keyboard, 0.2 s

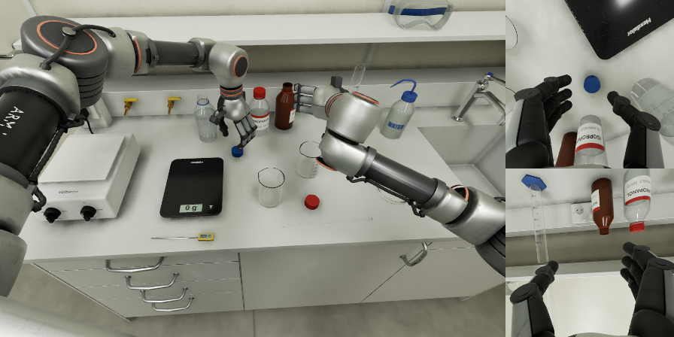R 177 354 587, -3 37 93, -100 0 -3, 100, tips 0 -59 145, 23 58 147, 0 58 147, -23 57 147. L -56 502 594, 0 100 0, -82 0 57, 55, tips 0 37 145, 23 -36 146, 0 -36 147, -23 -36 147. Base. Camera 594, 0 74 67, 100 0 0

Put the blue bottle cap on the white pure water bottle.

L> f19 w8 e1
